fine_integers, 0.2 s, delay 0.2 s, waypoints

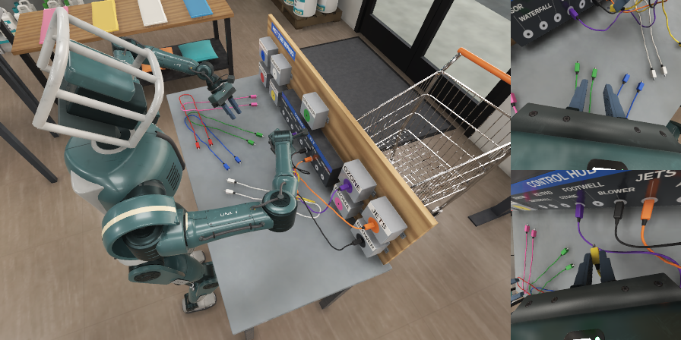R 547 101 951, 29 48 -83, 35 -86 -37, 14. L 419 315 983, 39 -51 -76, -80 -60 -1, 30. Base. Camera 188 -544 1824, 20 54 -82, 94 -34 1
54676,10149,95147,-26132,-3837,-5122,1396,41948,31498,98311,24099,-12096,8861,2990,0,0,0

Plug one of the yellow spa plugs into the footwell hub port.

56840,12036,93496,-25596,-603,-7406,0,41959,31509,98324,24096,-12094,8860,2990,2,-28,-1
